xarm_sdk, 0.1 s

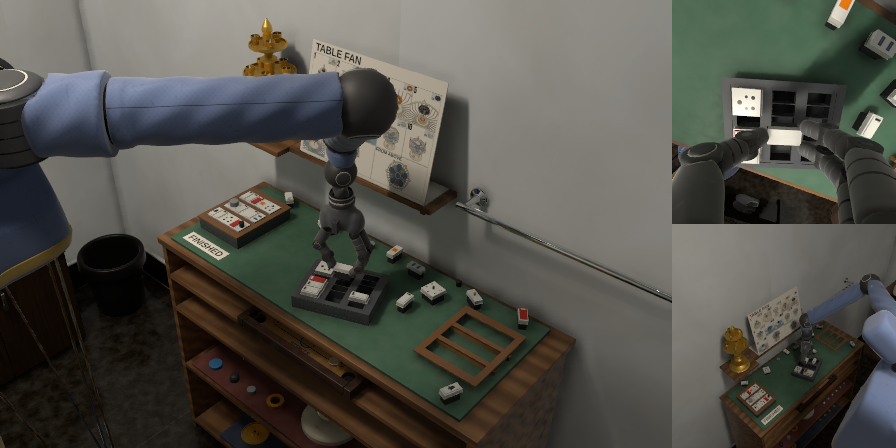R 737 -362 106, 0 -2 -100, 33 -94 2, 38, tips 0 -31 176, 15 30 178, -15 30 178. Base. Camera -388 -1335 1238, 62 55 -56, 66 -75 -1
arm.set_servo_cartesian([736.9, -362.3, 105.8, 178.9, 0.5, 19.4])
arm.set_gripper_position(213)
arm.move_thumb(0.0, -30.7, 176.0)
arm.move_index(15.2, 29.9, 177.7)
arm.move_middle(-15.2, 30.2, 178.0)
base.move(0.0, 0.0, 0.0)

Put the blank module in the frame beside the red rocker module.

arm.set_servo_cartesian([737.2, -362.2, 100.2, 178.2, 0.4, 19.9])
arm.set_gripper_position(132)
arm.move_thumb(0.0, -13.9, 171.0)
arm.move_index(15.2, 17.2, 174.5)
arm.move_middle(-15.2, 16.5, 174.7)
